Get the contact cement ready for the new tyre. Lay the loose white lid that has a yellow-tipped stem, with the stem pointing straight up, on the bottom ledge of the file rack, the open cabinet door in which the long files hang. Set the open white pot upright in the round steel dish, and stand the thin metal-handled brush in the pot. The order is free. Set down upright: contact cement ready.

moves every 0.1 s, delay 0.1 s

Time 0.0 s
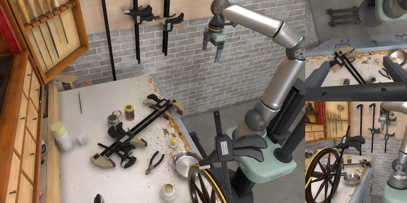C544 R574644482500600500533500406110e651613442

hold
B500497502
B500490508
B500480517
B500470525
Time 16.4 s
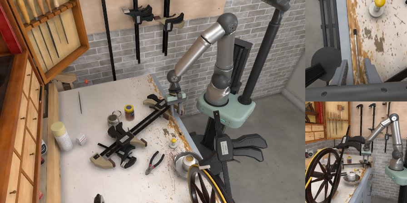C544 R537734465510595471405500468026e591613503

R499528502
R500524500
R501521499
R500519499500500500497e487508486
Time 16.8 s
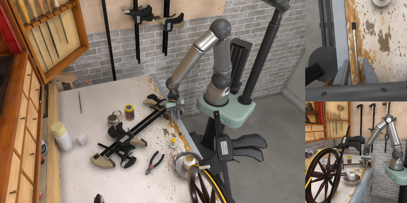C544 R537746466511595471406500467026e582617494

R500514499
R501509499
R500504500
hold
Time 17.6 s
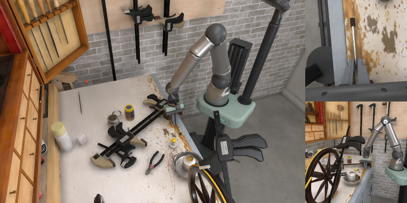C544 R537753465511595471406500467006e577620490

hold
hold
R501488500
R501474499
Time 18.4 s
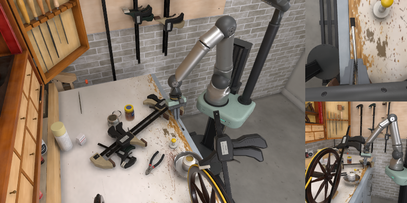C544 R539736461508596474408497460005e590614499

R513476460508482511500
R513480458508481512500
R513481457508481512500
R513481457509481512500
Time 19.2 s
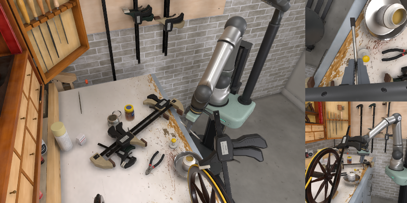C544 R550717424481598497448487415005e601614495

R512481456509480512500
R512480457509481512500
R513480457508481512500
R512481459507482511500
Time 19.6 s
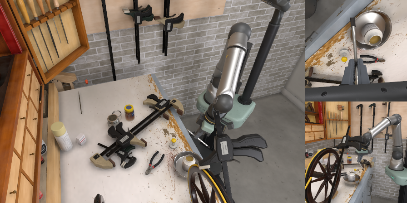C544 R556708405464593501478493403005e603616484

R510485466506486509500
R507489475505490507500
R503494487503494504500
R501499496
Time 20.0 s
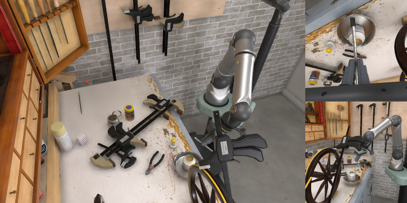C544 R560702392452588501498500400005e606620475

R500500500
hold
R498500500500500501500
R487501501500500506500
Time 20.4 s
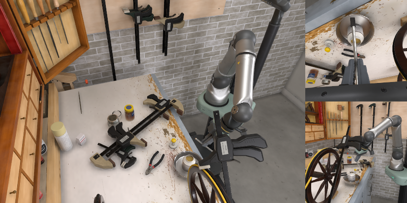C544 R560702391451587501499500400005e607620475

R475503501500500511500
R464505501500500517500
R460506501500500520500
R466508500500500517500
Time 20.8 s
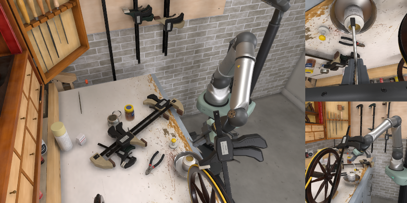C544 R548703392435576501499500400005e607622472

R476511500500500512500
R488515500500500507500
R498518500
R503520501
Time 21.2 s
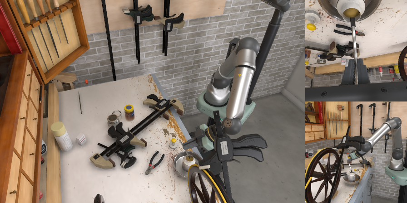C544 R539709392424566501499499400006e609625466

R505520501
R506519500
R506520499
R506519499
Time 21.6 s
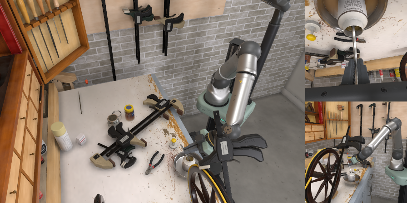C544 R542718392424565501499499400006e610628462

R506519500
R506518500
R505515500
R503508500
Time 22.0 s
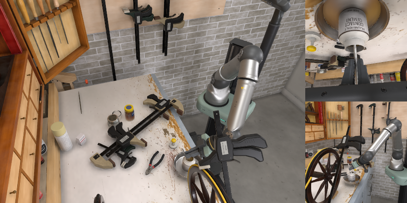C544 R544726392424566501498499400006e612630458

hold
hold
R499500500500500500524
hold
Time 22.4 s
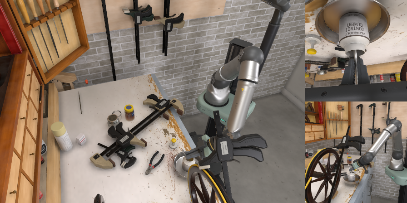C544 R545727392425566501499499400006e612631457

R500500500
hold
R501499500
R509493500
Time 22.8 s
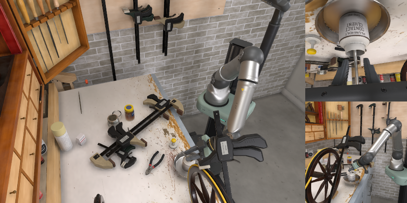C544 R545727392424566501498499400030e612631457

R519485499500499500514
R531488499500494501500
R541500500500487502534
R542516500500481503500
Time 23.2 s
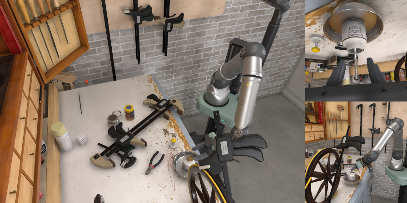C544 R555723392424565495505499400057e615628461

R538529500500477504511
R530530500500479504500
R524524500500484502500
R513514500500491501500
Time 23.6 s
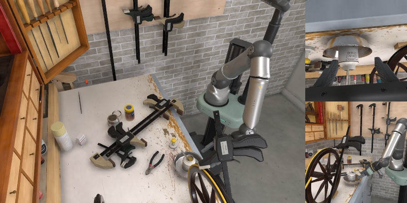C544 R570734392426561472536500407075e624628464

R504505500500497500500
hold
hold
hold
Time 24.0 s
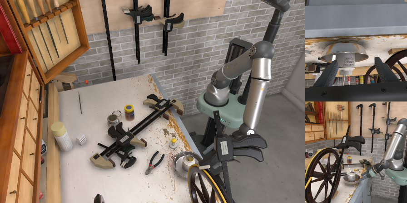C544 R572736392427560468541500409075e626628464

R500500500 B497495498
B490483494
B483470490
B477459486
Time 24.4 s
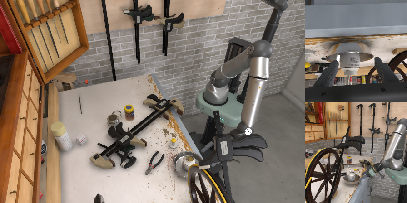C544 R569736397427560469539500408075e624628467

B474453484
R500500501 B474452484
B477456486
B483464488
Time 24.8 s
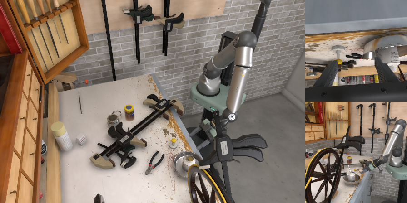C544 R555736422425560472535500406075e614628488

B489477492
B495491497
hold
hold
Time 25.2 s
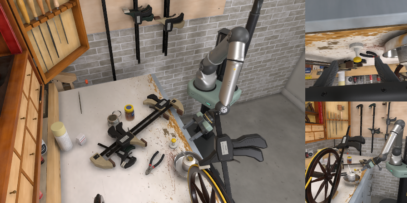C544 R550736432425560474533500406075e609628499

hold
hold
hold
R490507497500500500497
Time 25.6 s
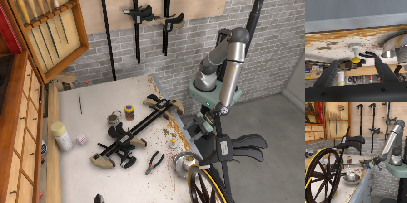C544 R550736431425560474533500406075e609628499

R480515494500500500494
R472521492
R470522491
R472520492
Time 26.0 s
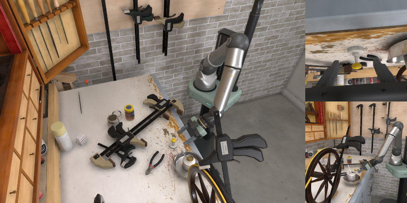C544 R541743428425560474533500406069e608633493

R478517493
R483513494
R486511495
R492506498
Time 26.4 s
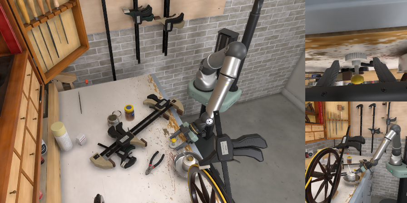C544 R531750425425561474533500406069e604640484

hold
R500500500
R500500500500500500460
R500500500500500500460
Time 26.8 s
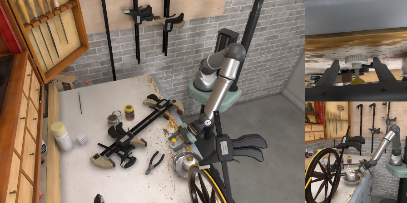C544 R530751425425560474533500406069e604641483

R500500500500500500470
hold
hold
hold
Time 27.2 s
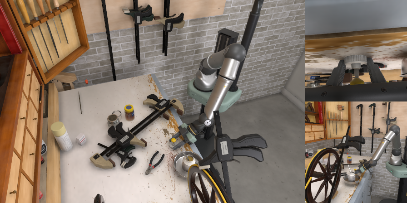C544 R530751425425560474533500406044e604642483

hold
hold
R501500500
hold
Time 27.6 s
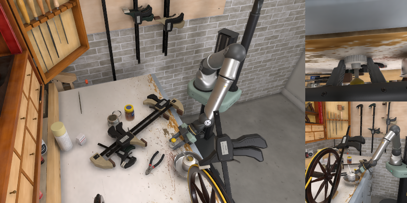C544 R530751425425560474533500406044e604642483

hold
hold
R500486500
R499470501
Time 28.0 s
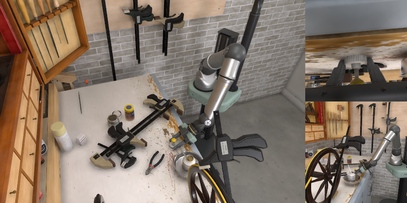C544 R530751425425561474533501406044e604641483

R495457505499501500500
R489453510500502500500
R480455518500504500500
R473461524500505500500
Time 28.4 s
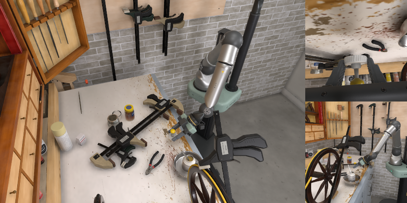C544 R527732428424561475532500405045e601631494

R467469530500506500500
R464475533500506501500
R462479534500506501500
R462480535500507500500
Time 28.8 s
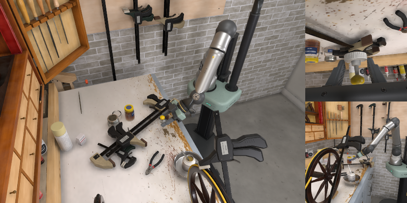C544 R512719441422560481523500403045e594623507

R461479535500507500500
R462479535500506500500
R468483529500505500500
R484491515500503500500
